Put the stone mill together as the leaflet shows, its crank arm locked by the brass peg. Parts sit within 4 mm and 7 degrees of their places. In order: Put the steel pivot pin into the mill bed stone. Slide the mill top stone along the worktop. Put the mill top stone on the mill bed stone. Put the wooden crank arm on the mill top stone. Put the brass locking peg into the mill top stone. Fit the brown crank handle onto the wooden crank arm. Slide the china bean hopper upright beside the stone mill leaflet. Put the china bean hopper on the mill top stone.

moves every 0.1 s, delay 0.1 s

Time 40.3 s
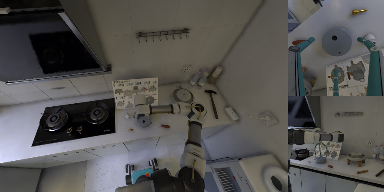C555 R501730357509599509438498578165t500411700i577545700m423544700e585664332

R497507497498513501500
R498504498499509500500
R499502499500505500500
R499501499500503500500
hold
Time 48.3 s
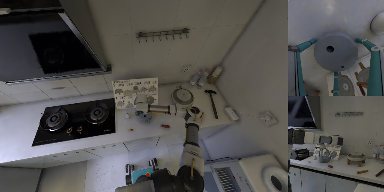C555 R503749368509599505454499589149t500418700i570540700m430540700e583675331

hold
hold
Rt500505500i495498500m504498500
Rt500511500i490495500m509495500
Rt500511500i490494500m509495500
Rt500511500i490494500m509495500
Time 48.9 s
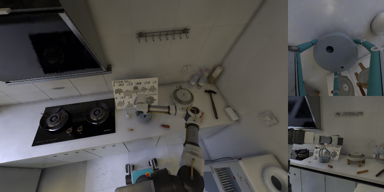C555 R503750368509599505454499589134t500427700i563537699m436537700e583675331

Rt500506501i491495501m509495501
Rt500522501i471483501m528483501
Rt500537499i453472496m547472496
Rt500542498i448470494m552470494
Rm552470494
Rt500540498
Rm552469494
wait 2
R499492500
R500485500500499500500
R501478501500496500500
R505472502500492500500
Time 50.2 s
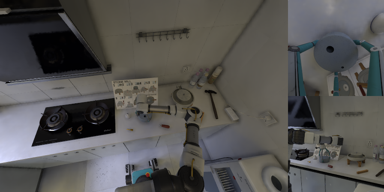C556 R504749367508600505453500588128t500430699i561536700m439536700e583675331

R512466504500486500500
R522458507499482500500
R532456512499479501500e528478491
R538457515499478501500e531478488
R543463516499477501500e533481485
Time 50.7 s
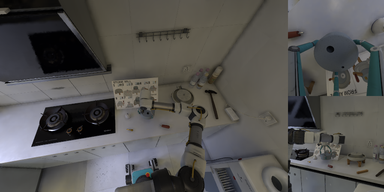C556 R511737370507600505436500577128t500431699i561536700m439537700e590668328

R544465518499478500500e530483485
R545467518500479500500e529484484
R546469517500479500500e526487484
R546470518500480500500e524488484
R547471518500480500500e522489485
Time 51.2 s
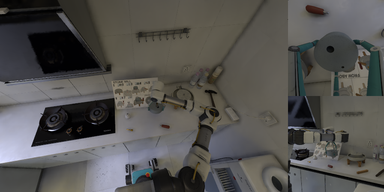C556 R530725378503600506414500551128t500431699i561536700m439537700e603661321

R547472518500480500500e520490485
R548472519500480500500e518491486
R548472518500480500500e516492486
R547473518501480500500e513492489
R548475518501479500500e512493489
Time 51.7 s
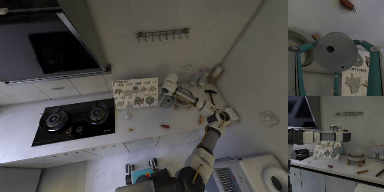C556 R551716388500600506403499522128t500431699i561536700m439537700e611657315

R548476519501479500500e508493493
R549477519501478500500e507494493
R548477519501478500500e503494497
R548479518502477499500e503496496
R548481517502477499500e500495500
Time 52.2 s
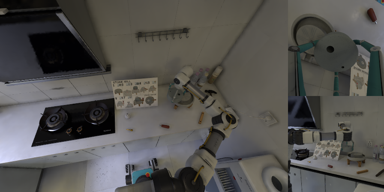C556 R572709397497600506401498490128t500430699i561536700m439537700e615654311

R545485516502477499500e498497501
R541489515502477500500e496496504
R532494512502478500500e495500504
R524497508502481500500e496500503
R514499503501486499500e496500503
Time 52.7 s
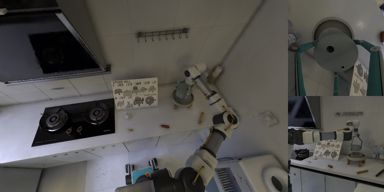C556 R592707405495600507410498456128t500430699i561535700m439537700e615653310

R506498500501491499500e496501504
R501496498501495499500e497500503
R499494498501497500500e497501502
R499493497e497502502
R499492497501499500500e497501503
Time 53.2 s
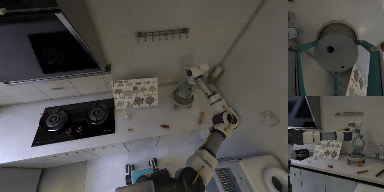C556 R596709407494600507418499443128t500430699i561536700m439537700e615654310

Re497500503
hold
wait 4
R498490496
R498489496
hold
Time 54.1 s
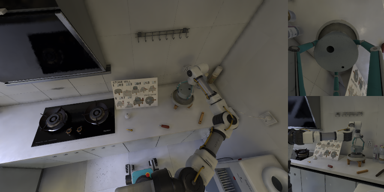C556 R596709407494600508418499443128t500430699i561536700m439537700e615654310

hold
R498491497
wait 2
R498494497
R498497497500500501500
R498499497
R498500497500501501500
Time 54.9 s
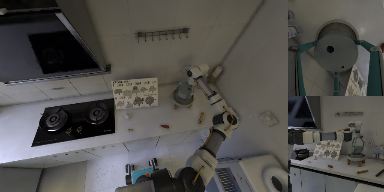C556 R596710407493599508418499443128t500431699i561536700m439537700e615654310

R498500497
R498500496
R499500497
R499500497
R499500497
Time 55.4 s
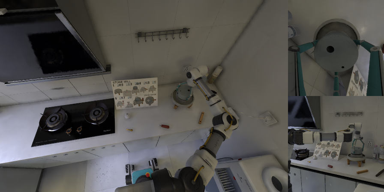C556 R595714407493599507418498443128t500430699i561536700m439537700e615656310

R498500497
R499498497
R499496497
hold
hold
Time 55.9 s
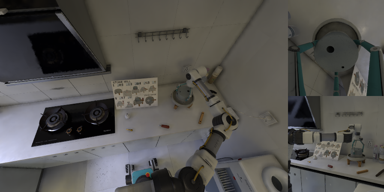C556 R595717407493599508418499443128t500431699i561536700m439537700e616657310

R499500498t500532499i455474496m543473497
Rt500528501i464479500m535478500
Rt500509504i483490504m517489504
Rt500492503i507503504m492503503
Rt500481501i519510500m481509500
Rt500476498i516509498m484508498
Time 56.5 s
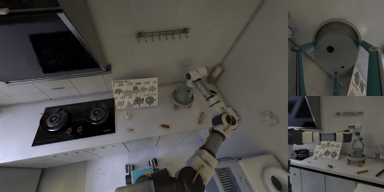C555 R596716408493599508418499443132t500428702i563536702m437537702e616657311

Rt500483497i514508496m487508496
Rm494504498
hold
R499497498i501501500
R499489498e498494502
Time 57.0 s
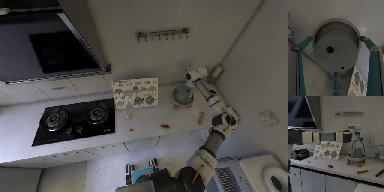C555 R596717408493599508418498443175t500404699i583548699m417548699e616657311

R499480498
R499473498501500499500
R498472496502501499500
R498474493506504497500
R498477487510508495500t500503500i497498500m503498500
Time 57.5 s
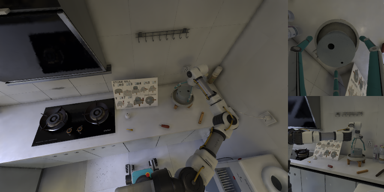C555 R596710408493599509418499443175t500403699i583548699m417548699e616654311

R499477478513511493500t500509500i492496500m507495500
R499476471515512493500t500512500i490494500m510494500
R500476464516513493500t500512500i490494500m510494500
R501479459516514494500t500512500i490494500m510494500
R503482453516514496500t500512500i490494500m510494500
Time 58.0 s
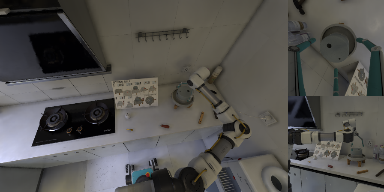C555 R597700400506596528411517459153t500417700i572541700m428541700e628654298

R505485451515515497500t500512500i490494500m510494500
R510491448514516499500t500512500i490494500m510494500
R513497447513517500500t500512500i490494500m510494500
R519506447511518503500t500512500i490494500m510494500
R524514449508519505500t500512500i490494500m510494500
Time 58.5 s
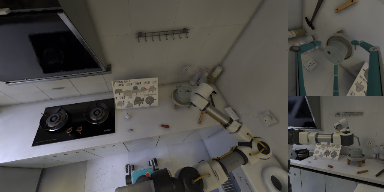C555 R601694380519586546405528487114t500438700i555532700m444532700e640655275

R529524455504520508500t500512500i490494500m511494500e513499441
R532533462500519510500t500512500i490494500m511494500e508500448
R533540472496518512500t500512500i490494500m511494500e505502460
R533544480493517513500t500512500i490494500m511494500
R532545488490516513500t500505500i491495500m505498500
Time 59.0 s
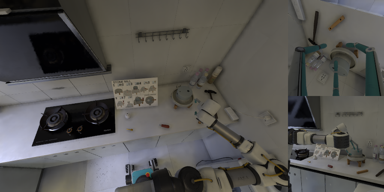C555 R614706362523586545403517516074t500458700i539522700m462522700e645655251

R530545494488515512500t500503500i495498500m505498500
R528544498487513512500t500503499i497499499m504498499
R525543501486512511500t500510498i490494498m512493498
R523540504485512511500t500502500i498498500m502498500
R519537505484511510500t500497501i502501501m497501501
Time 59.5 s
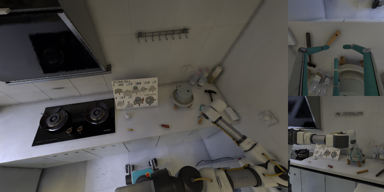C555 R627727358513596525407503536051t500469699i528516699m473516699e644655252

R514530505486510509500
R509523504488507507500
R505514501492505504500
R502507501495503503500
R500503500497502501500
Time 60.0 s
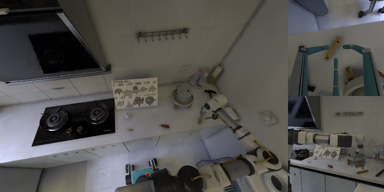C555 R633741359502600503412500548055t500466699i530517700m470517700e642657265

hold
R500500499499501500500
hold
hold
R499499499
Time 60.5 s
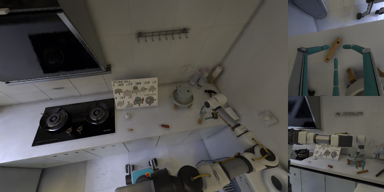C555 R633742359500600500414500550056t500466699i530517700m470517700e642657267

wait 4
R500499500
R500500500
hold
hold
R499498499
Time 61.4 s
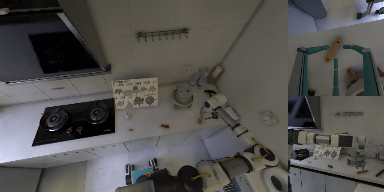C555 R633743359500600500414500550056t500466699i530517700m470517700e642657267

hold
R499499499t500502500i498499500m502499500
R500506500t500505500i496497500m504498500
R501514500t500505500i496497500m504498500
R501519500499500500500t500504500i496498500m504498500
R500519500t500504499i494497499m506497499
R499514499t500501500i499500500m501499500
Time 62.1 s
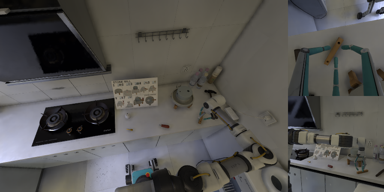C555 R634748360500600500414500550044t500472699i525514700m475514699e641658268

R499510499m500500501
R499505498m499501500
R499503499
R499501499
hold
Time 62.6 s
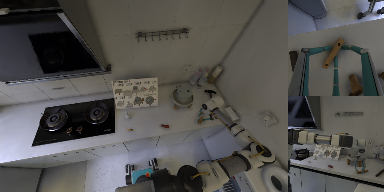C555 R634752359500600499414501550042t500472699i524514699m477514699e641659269

hold
Rt500504500i496498500m503498500
Rt500510500i491495500m508495500
Rt500511500i490494500m509494500
Rt500504499i495497499m505497499
Rt500508497i490493496m510494497
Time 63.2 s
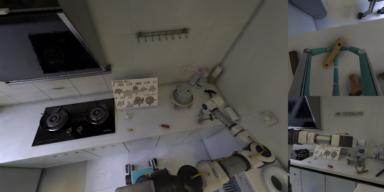C555 R634752359500600499414501550027t500480700i517510700m483510699e641659270

Rt500515494i484489492m516489493
Rt500516494i485489493
Rt500519494i489488495m510488495
Rt500517495i489489495m511489495
hold
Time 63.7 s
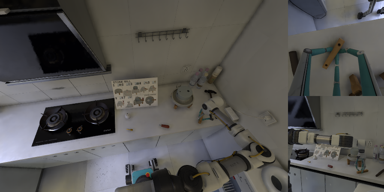C555 R634752359500600499414501550015t500481698i507509696m492509696e641659270

hold
R499492499
R498484498
R496476498501502500500i492488496m508489496
R491472496500504499500
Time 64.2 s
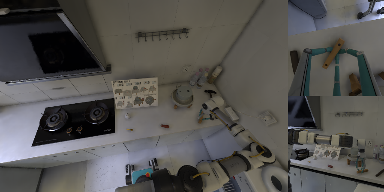C555 R634750359500600499414500550014t500481698i505509696m494509696e641658269

R481465495500507498500
R470458493499508497500
R461453493500509497500
R456453494500510497500i493487496m507488496
R451455497500510497500
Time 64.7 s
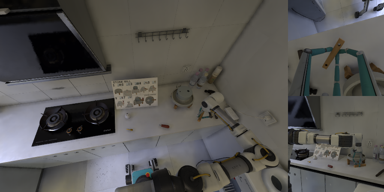C555 R625735358503600500419503558013t500481699i505509696m494509696e641657267

R448457501499510496500
R445460504499510496500e490497532
R444463508500510496500e487495537
R443468512500511497500e482493543
R442472517500511497500e478493547
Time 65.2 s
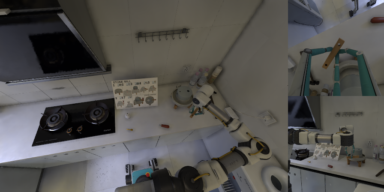C555 R603717359509600499429507570013t500481699i505508696m494508696e638656278

R442478523500511496500i493486495m507487495
R443482528501512496500
R444488533501512496500
R446494537501512496500
R450502542502511496500e455492549
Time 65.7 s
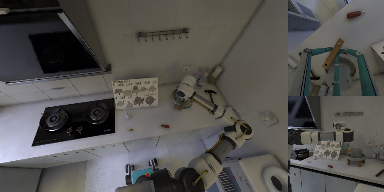C555 R579708369514599497443511582013t500480699i505508696m494508696e625652301

R454508545502511496500e453491545
R461513548503512496500e451492541
R466517549503512495500i494486496m506487496
R475520546503511496500
R483521538502509496500
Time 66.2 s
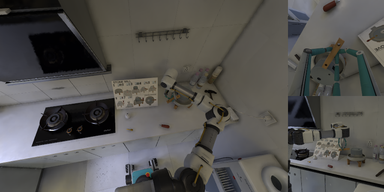C555 R560712390520598495460512591013t500480699i505508696m494508696e604650322

R493516527502507497500
R498511516502505498500
R501506508502503499500
R501503503502502499500
R501501501i495485495m505487496
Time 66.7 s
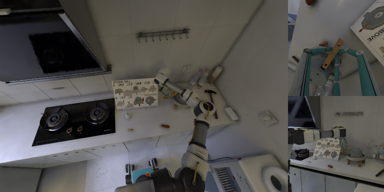C556 R557720402524597495471512595013t500480699i505508696m494508696e592653329

R501500500501501499500
hold
hold
R499499498
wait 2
R501499499t500519494i496485496
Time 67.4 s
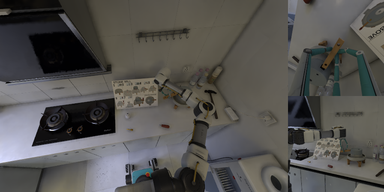C555 R557720403524597496472511595013t500480699i505507696m494507696e592654329

R502499499500499499500
R503499499
R503499499
R503498499500500499500
Ri497485496m504487496
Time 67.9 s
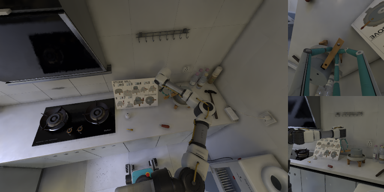C555 R559721403525597496471512595013t500480699i505507696m494507696e592654329

R501499498
R500499498
R500500497
hold
R500500497
